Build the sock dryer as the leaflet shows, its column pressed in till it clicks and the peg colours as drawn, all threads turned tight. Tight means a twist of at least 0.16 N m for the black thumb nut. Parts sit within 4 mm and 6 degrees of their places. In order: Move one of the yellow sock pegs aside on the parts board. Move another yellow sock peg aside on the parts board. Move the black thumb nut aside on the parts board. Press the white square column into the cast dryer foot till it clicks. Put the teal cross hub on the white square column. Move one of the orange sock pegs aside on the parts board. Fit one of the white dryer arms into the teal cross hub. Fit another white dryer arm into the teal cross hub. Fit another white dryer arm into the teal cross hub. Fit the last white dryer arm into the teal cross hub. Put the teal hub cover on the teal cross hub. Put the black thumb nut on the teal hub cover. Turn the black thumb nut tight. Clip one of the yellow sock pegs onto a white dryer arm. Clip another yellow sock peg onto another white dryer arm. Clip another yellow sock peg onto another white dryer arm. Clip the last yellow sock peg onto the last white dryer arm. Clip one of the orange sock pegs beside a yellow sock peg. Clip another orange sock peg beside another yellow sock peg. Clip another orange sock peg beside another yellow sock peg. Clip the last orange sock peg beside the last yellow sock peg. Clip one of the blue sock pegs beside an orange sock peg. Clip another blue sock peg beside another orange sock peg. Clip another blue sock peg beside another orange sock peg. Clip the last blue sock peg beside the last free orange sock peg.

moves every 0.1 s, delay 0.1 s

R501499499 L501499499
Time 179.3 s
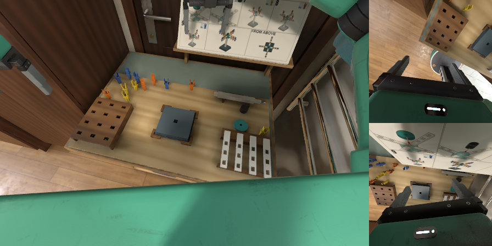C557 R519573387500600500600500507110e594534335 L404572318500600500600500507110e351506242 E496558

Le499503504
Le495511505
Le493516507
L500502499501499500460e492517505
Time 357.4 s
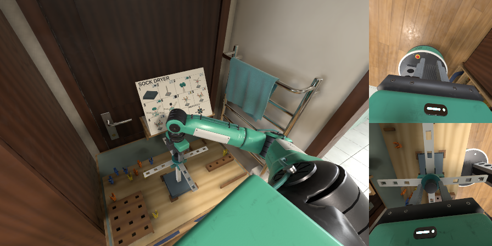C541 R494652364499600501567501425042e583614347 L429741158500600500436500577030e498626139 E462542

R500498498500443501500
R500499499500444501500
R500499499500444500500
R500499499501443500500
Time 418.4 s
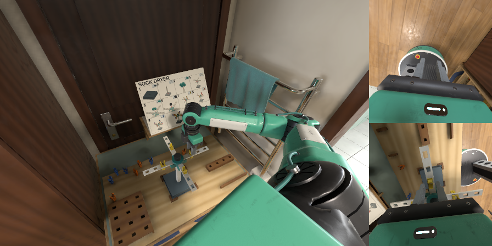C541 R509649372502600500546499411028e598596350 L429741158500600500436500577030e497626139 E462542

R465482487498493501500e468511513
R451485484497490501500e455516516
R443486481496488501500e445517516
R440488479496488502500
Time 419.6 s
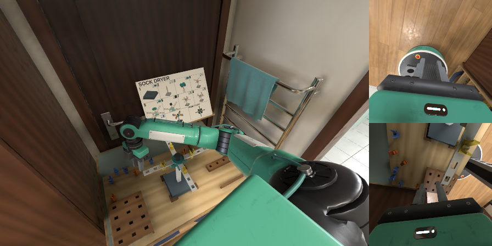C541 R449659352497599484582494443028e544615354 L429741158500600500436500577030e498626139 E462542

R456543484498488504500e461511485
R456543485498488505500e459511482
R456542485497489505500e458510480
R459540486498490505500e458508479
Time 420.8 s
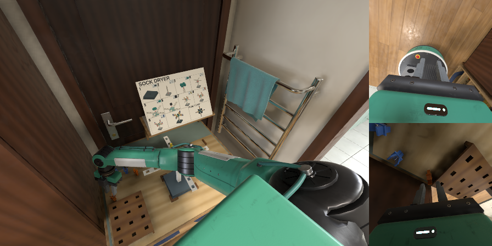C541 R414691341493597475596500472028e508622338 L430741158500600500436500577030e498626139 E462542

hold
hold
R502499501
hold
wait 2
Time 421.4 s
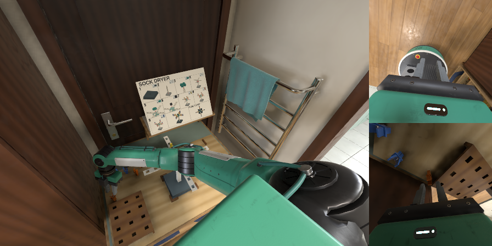C541 R415691341493597475596500472028e508622338 L430741158500600500436500577030e498626139 E462542

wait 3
R500501499
R500504500
R499508499500501500500
R499511499
R499515497
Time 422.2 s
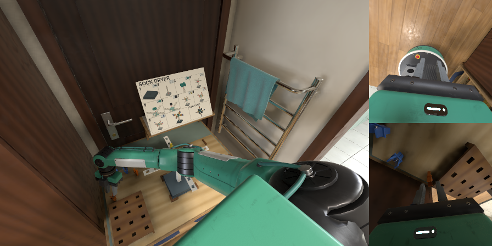C541 R414694341493597475596500471028e507622337 L430741158500600500436500577030e498626139 E462542

R500517496
R500511496
hold
hold
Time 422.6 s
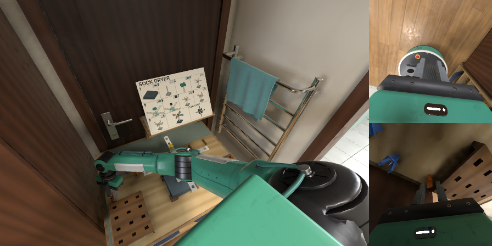C541 R414700340493597475596500471028e505624334 L430741158500600500436500577030e498626139 E462542

R501499500501500500479
hold
hold
R501499499
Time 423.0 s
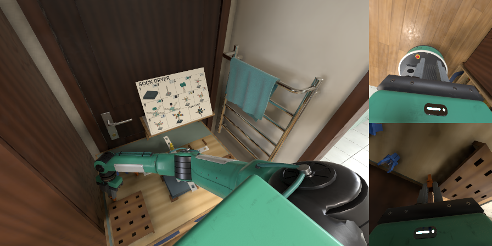C541 R414700340493597476596500471014e505624334 L430741158500600500436500577030e498626139 E462542

hold
hold
hold
R501493500
R501486500
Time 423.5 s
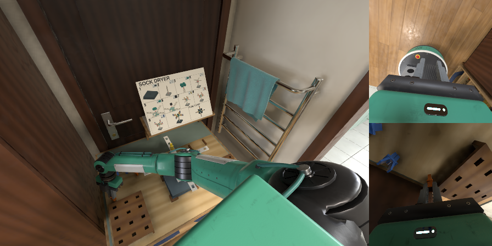C541 R414700340493597476596500471011e505624334 L430741158500600500436500577030e498626139 E462542

R504476499
R509471497500498500500
R521471493500495500500e525496517
R534473489500492500500
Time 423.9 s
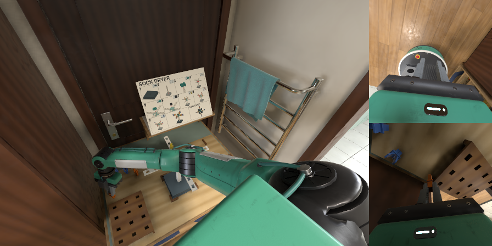C541 R416690339493597476596500473011e509623337 L430741158500600500436500577030e498626139 E462542

R546474485500490500500
R553473482500488500500
R556472481500487499500
R557472481500486499500
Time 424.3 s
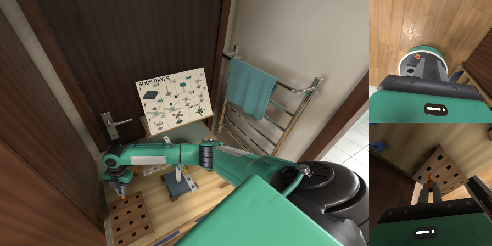C541 R435678332496597477599501488011e527623345 L430741158500600500436500577030e498626139 E462542

R556472483499487499500e545490514
R556472486499487499500e545486514
R557472494499486499500
R557472502499487499500
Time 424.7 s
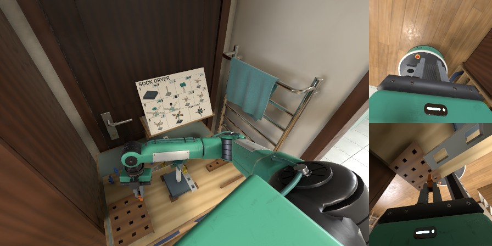C541 R459666326501597477600501508011e547619351 L429741158500600500436500577030e498626139 E462542

R557472510499487499500
R556472515499487499500
R556472518499487499500
R556472518500487499500
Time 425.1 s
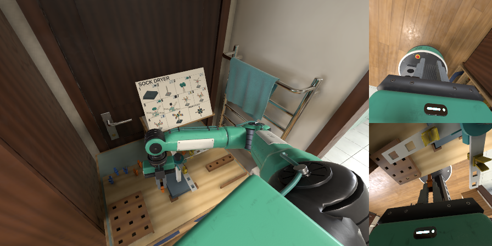C541 R483654331506597477596500526011e567610355 L429741158500600500436500577030e498626139 E462542

R553473517499488499500
R546476514499489500500
R534482510499492500500
R521489506499495499500
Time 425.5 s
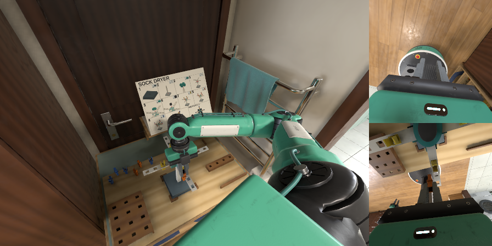C541 R503644338510597477591501542011e588596355 L429741158500600500436500577030e498626139 E462542

R509495503
hold
hold
hold
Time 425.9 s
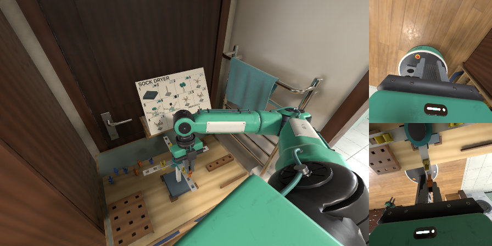C541 R507642339512597477589500545011e593592354 L429741158500600500436500577030e498626139 E462542

hold
hold
R500499498
hold
R499499498
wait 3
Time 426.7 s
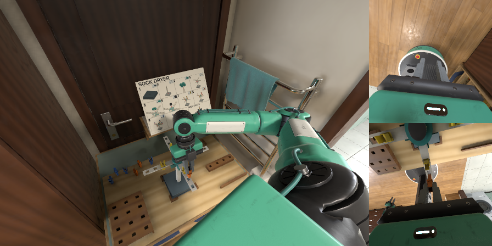C541 R507642339512597477589500545011e592593354 L429741158500600500436500577030e498626139 E462542

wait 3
R499504499501500499500
R499509499
R499510499
R499509499
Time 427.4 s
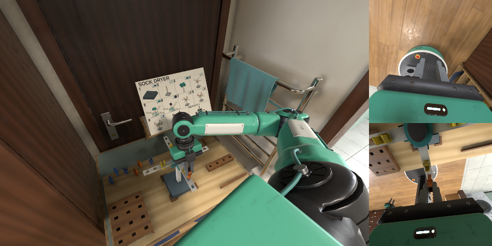C541 R507644339513597477589499545011e592594354 L429741158500600500436500577030e498626139 E462542

R500510498
R500511498
R501511499
R501511500
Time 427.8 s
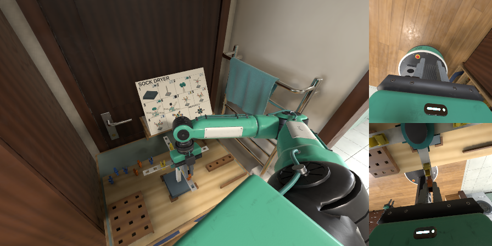C541 R507649339512597477589499545011e592595354 L429741158500600500436500577030e498626139 E462542

R502510500
R502509500501500499500
R502506500
R501504500
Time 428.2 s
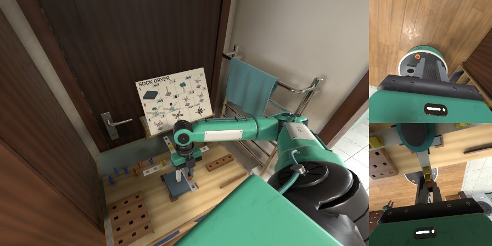C541 R507654339512597478589499545011e592597353 L429741158500600500436500577030e498626139 E462542

hold
hold
hold
R501501500500500500512
hold
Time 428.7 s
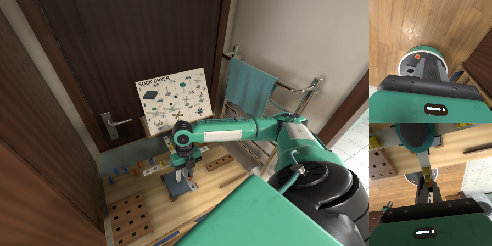C541 R507654340513597478589499545011e592597353 L429741158500600500436500577030e498626139 E462542

hold
hold
hold
R500499498
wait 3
R499493500e499495503
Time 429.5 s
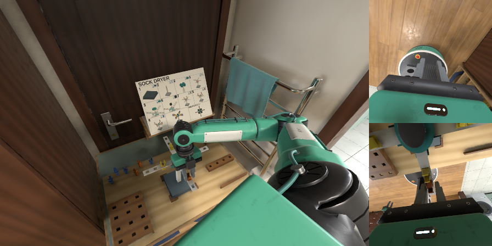C541 R507654339513597478589499545023e592597353 L429741158500600500436500577030e498626139 E462542

R498486502500500500505
R493479507
R486477511501499501500
R474482518502496502500
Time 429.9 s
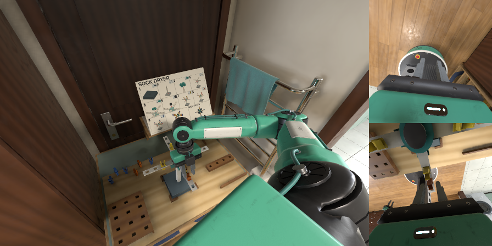C541 R506649341513597478589499545028e591595354 L429741158500600500436500577030e498626139 E462542

R462490525502494502500
R451495531503493503500
R446500534504493504500
R447510533504492504500
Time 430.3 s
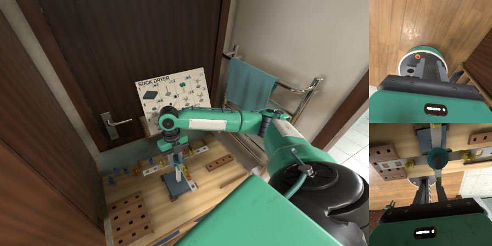C541 R491644352511598481586500552028e576598359 L429741158500600500436500577030e498626139 E462542

R451522530504492504500
R455534528505492504500e460510501
R458542527505492504500
R459547526505491504500
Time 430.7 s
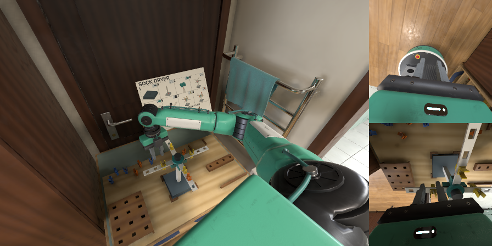C541 R470653365508599487579502561028e557602361 L429741158500600500436500577030e498626139 E462542

R459548526505491504500
R459548526506492504500
R460547526506492504500
R462544525505492504500
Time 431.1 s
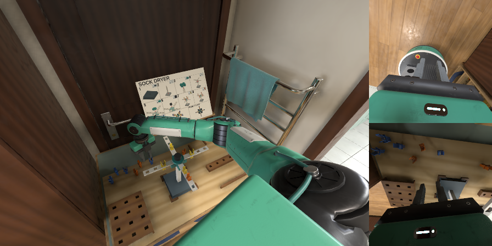C541 R452674377504600493571502571028e538608358 L429741158500600500436500577030e498626139 E462542

R466540522505493503500
R475530516505495503500
R485518510503497502500
R494508505502498501500
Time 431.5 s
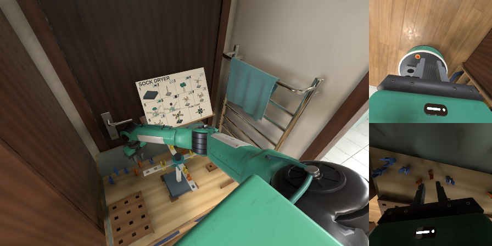C541 R438690386501600499563500578028e520611351 L430741158500600500436500577030e499626138 E462542

R499502501
hold
hold
hold
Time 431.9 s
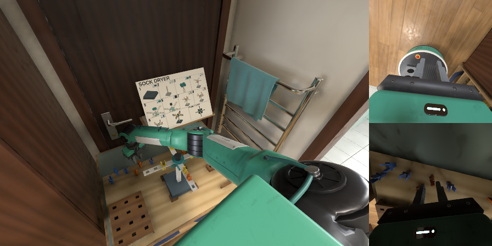C541 R436692388500600500562500579028e516612350 L430741158500600500436500577030e498626139 E462542

hold
hold
hold
hold
hold
hold
R501499500
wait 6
R501501500
R502503501
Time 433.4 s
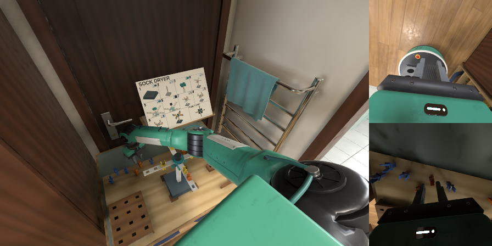C541 R436693388500600500562500579028e517612350 L430741158500600500436500577030e498626139 E462542

R503506501500501500500
R503509502
R502514501
R501516500
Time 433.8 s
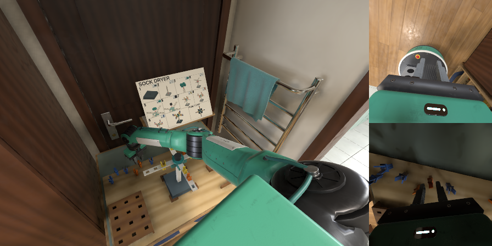C541 R437696389500600500562500578028e516612349 L430741158500600500436500577030e498626139 E462542

R501511499
hold
R501499500
R501499500500500500479
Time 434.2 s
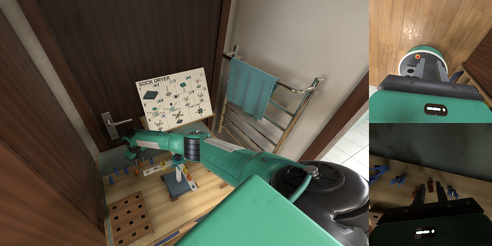C541 R437700389500600500562500578028e514614347 L430741158500600500436500577030e498626139 E462542

hold
R500500499
hold
hold
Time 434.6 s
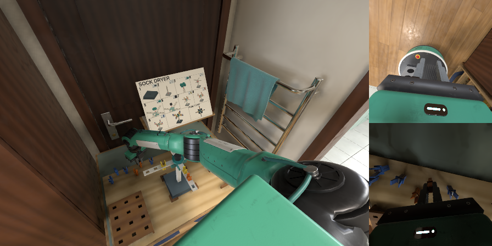C541 R437700389500600500562500578011e513614347 L430741158500600500436500577030e498626139 E462542

hold
R501493499e503496505
R501486499e507493508
R502474499500498501500
R504465495500496501500
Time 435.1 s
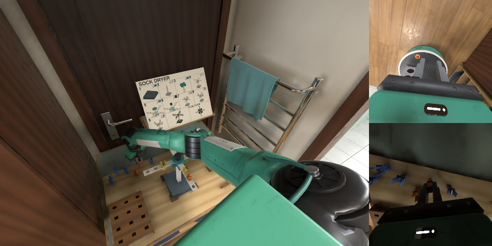C541 R437698389500600500562500578011e515612349 L430741158500600500436500577030e498626138 E462542

R510459490500490500500
R515457484499484499500
R519452479499478500500
R521446475499474500500
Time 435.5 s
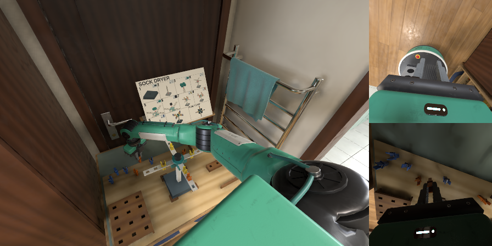C541 R440682385500600501551500586011e526608355 L430741158500600500436500577030e498626138 E462542

R522444474500473499500e532477516
R523444474500473499500e528475515
R523446473499473499500e526477512
R524450472499473499500e525479510
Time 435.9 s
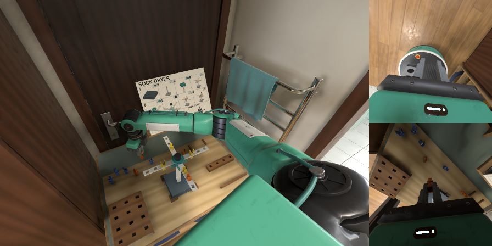C541 R449659375499600501514499599011e541600362 L429741158500600500436500577030e498626139 E462542

R527463470499474500500e525483507
R529475467499475500500
R531489466499478499500
R529498468500481499500
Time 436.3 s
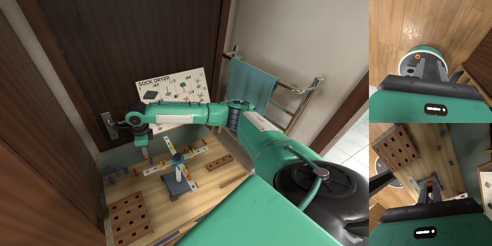C541 R460642362499600500476500597011e553592366 L429741158500600500436500577030e498626138 E462542

R522502475500486500500
R513502484499491500500
R506501493
hold
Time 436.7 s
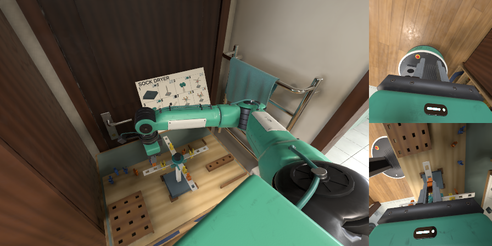C541 R469642352499600500456500590011e560592365 L429741158500600500436500577030e498626139 E462542

hold
hold
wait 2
R500499499
hold
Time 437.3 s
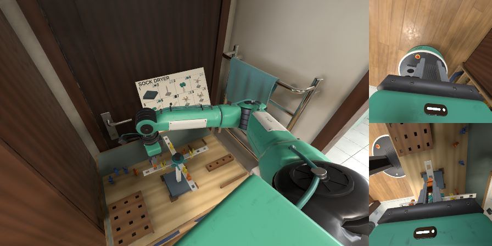C541 R470642352500600499455501590011e561592365 L429741158500600500436500577030e498626139 E462542

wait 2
R500505499502499500500
R500511500502498500500
R500513499
R500512499501499500500
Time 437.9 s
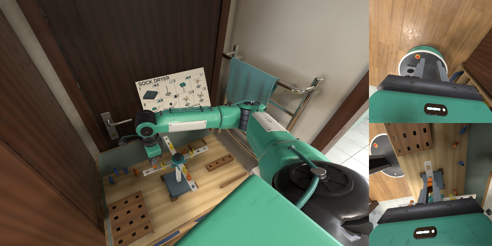C541 R470645352500600501454499589011e561593365 L429741158500600500436500577030e498626139 E462542

R501512498
R501512498
R501512498
R501512497
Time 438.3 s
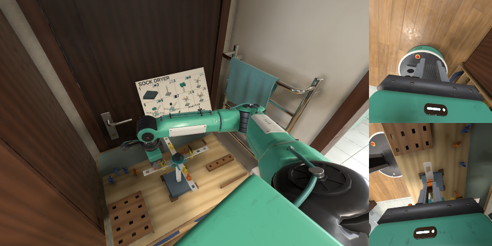C541 R470650352500600502453498588011e561595364 L429741158500600500436500577030e498626139 E462542

R501509497
R501505498
hold
hold
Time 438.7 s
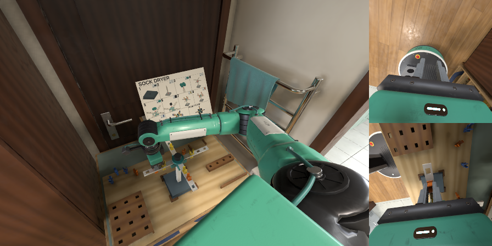C541 R470654351500600502453498588011e561597363 L429741158500600500436500577030e498626138 E462542

R501501498500500500512
hold
hold
hold
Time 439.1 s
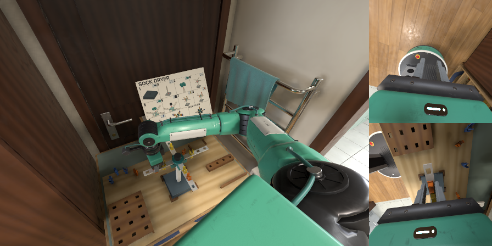C541 R470655351500600502453498588023e561597363 L429741158500600500436500577030e498626139 E462542

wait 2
R500493499
R500487500500501500505
R498480501
R495476502500502500500
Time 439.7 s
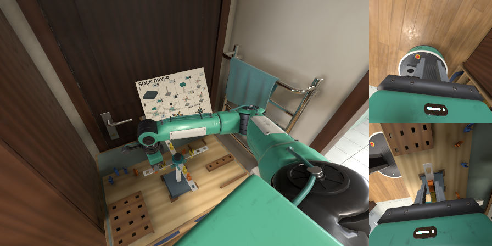C541 R470652351500600502454498589029e561596363 L429741158500600500436500577030e498626139 E462542

R487479506500505500500
R478488512500509500500
R471498518499512500500e472499502
R467507520499515500500
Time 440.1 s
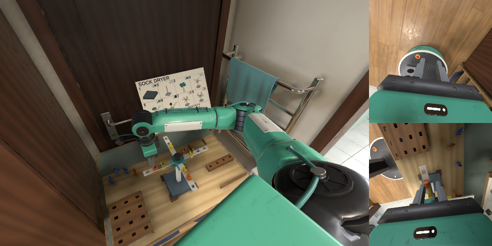C541 R465645355500600502461498592028e556594365 L429741158500600500436500577030e498626139 E462542

R468521519500517500500
R471534517501519500500
R474546516501520500500
R475553515500521500500
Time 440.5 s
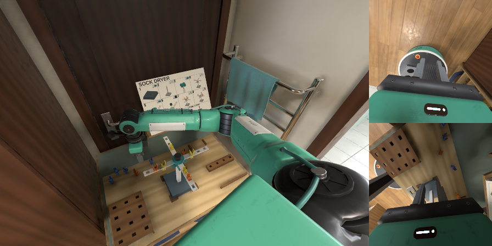C541 R451654363501600501484500599028e543598363 L430741158500600500436500577030e498626139 E462542

R475557515500521501500
R476556515501521501500
R478552514501520501500e468518483
R480546512501517501500
